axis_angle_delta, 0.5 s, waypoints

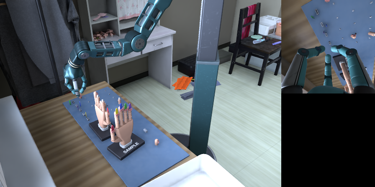R 505 297 136, 0 0 -100, -100 9 0, 21, tips 0 -19 152, 16 9 152, -17 10 152. Base. Camera -41 1267 783, 19 -82 -53, -98 -20 -4

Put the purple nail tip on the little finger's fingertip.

position: 2.7 -1.9 -6.6; rotation: 0.09 -0.04 1.00 4.3; gripper: 2.1; thumb: 0.0 0.0 0.0; index: 0.0 0.0 0.0; middle: 0.1 0.0 0.0
base: 0.0 0.0 0.0
